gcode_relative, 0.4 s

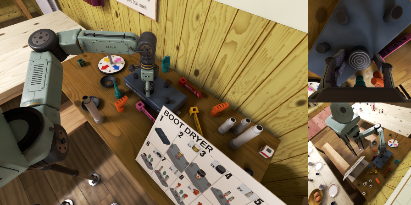R 682 44 86, 0 0 -100, -74 -67 0, 76. Base. Camera 359 -308 647, 41 39 -82, 71 -71 2

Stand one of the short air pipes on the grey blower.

G91 G1 X1.1 Y-3.7 Z30.2 A0.1 B-0.2 C-0.2 S65.4
